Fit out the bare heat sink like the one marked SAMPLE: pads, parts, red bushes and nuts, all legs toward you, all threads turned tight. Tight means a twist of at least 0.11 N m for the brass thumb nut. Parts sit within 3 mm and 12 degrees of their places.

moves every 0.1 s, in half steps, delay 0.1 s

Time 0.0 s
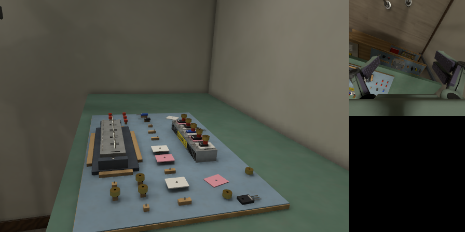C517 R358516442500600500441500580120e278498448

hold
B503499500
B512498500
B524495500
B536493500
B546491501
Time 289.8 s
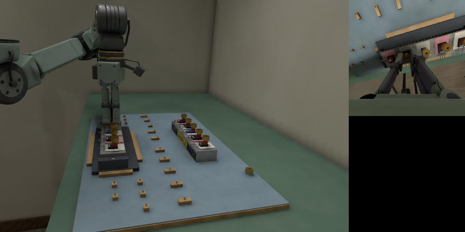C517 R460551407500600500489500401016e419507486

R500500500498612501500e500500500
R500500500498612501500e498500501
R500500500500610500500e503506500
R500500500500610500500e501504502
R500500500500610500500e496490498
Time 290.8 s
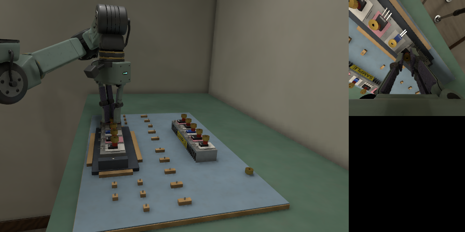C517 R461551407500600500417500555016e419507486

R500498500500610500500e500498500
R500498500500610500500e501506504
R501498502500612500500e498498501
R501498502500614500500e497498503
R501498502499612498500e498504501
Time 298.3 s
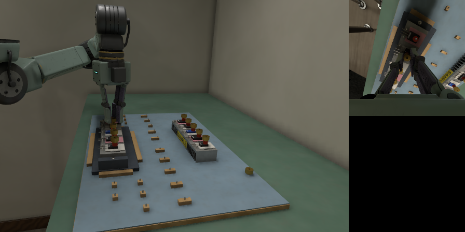C517 R460552407500600501579500561015e424516486

R501500502500500500500
hold
R501500502500498500510
R501500502500498500507
hold
hold
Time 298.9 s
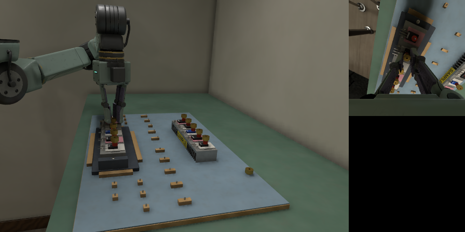C517 R460552407500600500580500560019e424517486

R500500500500476500500e490480500
R500500500500432500500
R499500498500402500500
R499500498500392500500
R500500500500388500500e465436492
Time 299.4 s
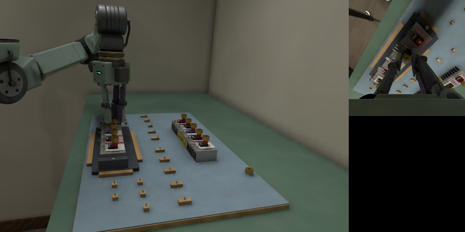C517 R460552407500600500549500587022e420510486

R500500500500388500500
R500500500500390500500e479464494
R500500500500390500500e489480496
R501500502500388500500e496494498
R500500500500390500500e501506502
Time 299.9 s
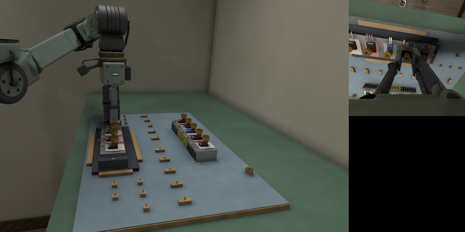C517 R460552407500600500451500587022e414498484

R500500500500388500500e497498500
R500500500500390500500e499496498
R500498500500390500500e503506500
R500500500500388500500e504510502
R500500500500390500500e500500500
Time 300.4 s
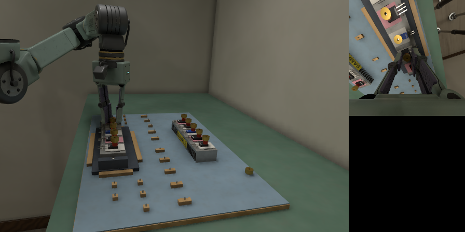C517 R460552407500600500400500504022e414498484

R500500500500390500500e500498497
R500500500501390502500e503502500
R501500502501388502500e502498499
R500500500502390499500e500498500
R500500500502390499500e500500500
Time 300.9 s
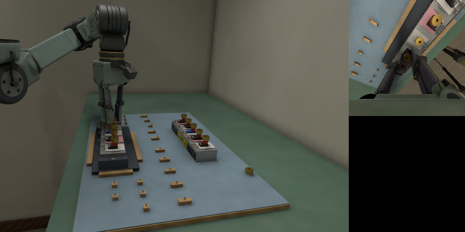C517 R461552407499600500444500417022e414498484

R500500500500390500500e497498500
R500500500500386500500e499498498
R500500500500388500500e500502500
R500500500500390500500e502502499
R500500500500390500500e501504502
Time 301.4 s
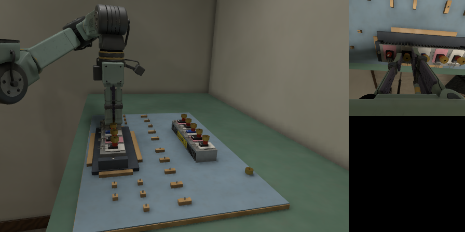C517 R461552407500600500541500409022e413498484

R500500500500390500500e502500499
R500500500500390500500e497492497
R500500500501388502500e485468491
R500500500501440502478
R500500500500524500500
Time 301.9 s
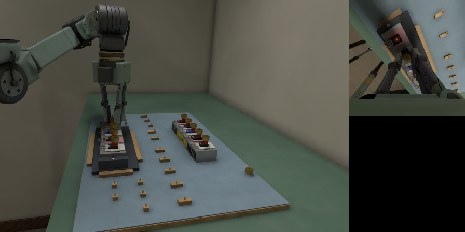C517 R461552407500600500599500486022e412495484

R500500500500588500500
R500500500500612500500e535568515
R500500500500612500500
R500500500497610500500e520538502
R500500500497614500500e504512502
